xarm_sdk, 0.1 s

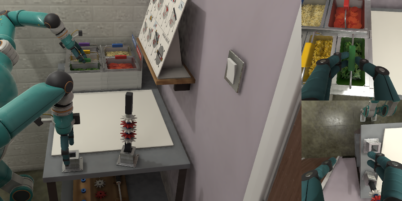R 364 -328 989, 0 0 -100, 0 100 0, 77, tips 0 -47 146, 12 46 147, -12 46 147. L 420 375 989, 54 3 -84, 2 -100 -3, 11, tips 0 15 144, 12 -14 147, -12 -14 146. Base. Camera 438 -1108 1631, 19 84 -51, 98 -19 5
right.set_servo_cartesian([363.6, -327.8, 989.4, 179.8, 0.2, 179.8])
right.set_gripper_position(516)
right.move_thumb(0.0, -47.4, 145.8)
right.move_index(11.5, 46.4, 146.9)
right.move_middle(-11.5, 46.3, 146.8)
left.set_servo_cartesian([420.3, 375.4, 989.3, -178.2, -33.0, 0.0])
left.set_gripper_position(76)
left.move_thumb(0.0, 14.6, 144.5)
left.move_index(11.5, -13.9, 146.5)
left.move_middle(-11.5, -13.8, 146.5)
base.move(0.0, 0.0, 0.0)

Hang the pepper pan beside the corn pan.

right.move_thumb(0.0, -47.9, 145.9)
right.move_middle(-11.5, 45.9, 146.9)
left.set_servo_cartesian([420.5, 375.4, 989.9, -178.1, -33.0, -0.1])
left.set_gripper_position(102)
left.move_thumb(0.0, 17.6, 144.5)
left.move_index(11.5, -16.9, 146.5)
left.move_middle(-11.5, -16.8, 146.5)
base.move(0.0, -0.1, 0.0)
